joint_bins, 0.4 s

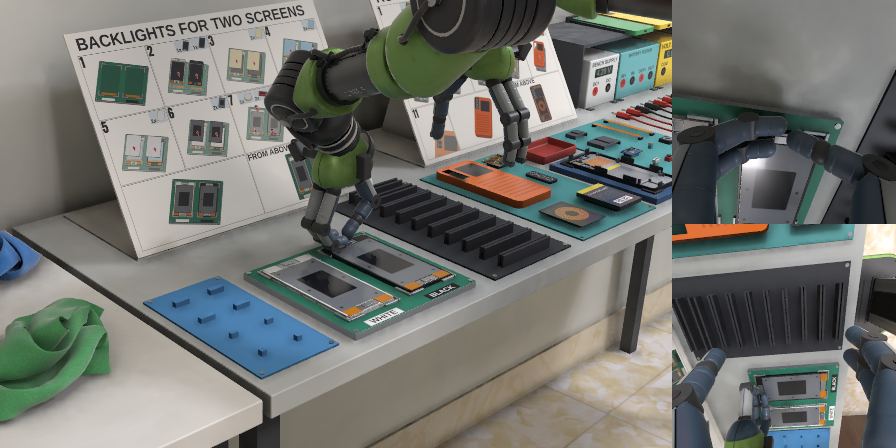R joints -23 -11 104 -17 -57 -152, 437 -98 939, 0 0 -100, -100 -1 0, 115, tips 0 -66 146, 12 65 147, -12 65 147. L joints -10 14 53 46 -64 84, 511 69 813, 1 -4 -100, 8 -100 4, 4, tips 0 11 127, 12 -6 129, -12 -14 129. Torso joints 811. Base. Camera -379 924 1366, 67 -63 -39, -68 -73 3

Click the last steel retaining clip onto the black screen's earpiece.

128 127 129 128 128 129 233 128 128 128 128 128 128 128 128 128 128 124 138 126 124 133 20 128 133 128 128 126 128 128 123 128 128 128 128 128
